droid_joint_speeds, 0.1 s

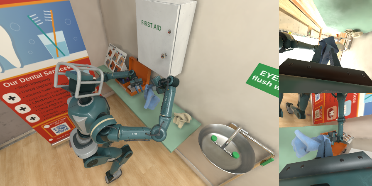R joints 94 44 -52 81 -45 101 -135, 435 -158 340, -20 77 -61, -15 59 79, 2. L joints 73 35 -65 89 137 -64 -64, 462 -4 172, -25 -92 -31, 97 -26 0, 26. Torso joints 266. Base. Camera -4 -684 935, 41 60 -69, 81 -59 -4

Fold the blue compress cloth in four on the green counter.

[0.00, 0.00, 0.00, 0.00, 0.00, 0.00, 0.00, 1.00, 0.00, 0.00, 0.00, 0.00, 0.00, 0.00, 0.00, 0.76, 0.000, 0.000, 0.000, 0.00]
